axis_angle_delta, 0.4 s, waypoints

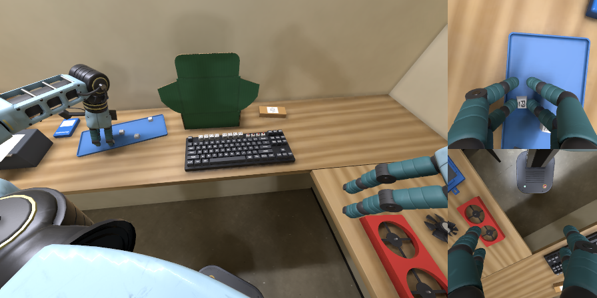R 284 -151 1255, 0 0 -100, 0 100 0, 112, tips 19 -66 131, 19 66 131, -19 66 131, -19 -66 131. L 322 593 1025, -23 20 -95, 66 75 0, 9, tips 19 13 130, 19 -12 130, -19 -14 131, -19 14 131. Base. Camera 122 33 1475, 58 27 -77, 42 -91 0

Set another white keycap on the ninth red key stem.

right position: 0.0 0.0 0.0; thumb: 0.0 0.0 0.0; index: 0.0 0.0 0.0; middle: 0.0 0.0 0.0; ring: 0.0 0.0 0.0
left position: 0.0 0.1 0.9; rotation: -0.16 0.94 -0.30 0.1; gripper: 0.1; thumb: 0.0 -0.2 -0.1; index: 0.0 0.5 -0.1; middle: 0.0 0.5 -0.2; ring: 0.0 -0.7 -0.2
base: 0.0 0.0 0.0
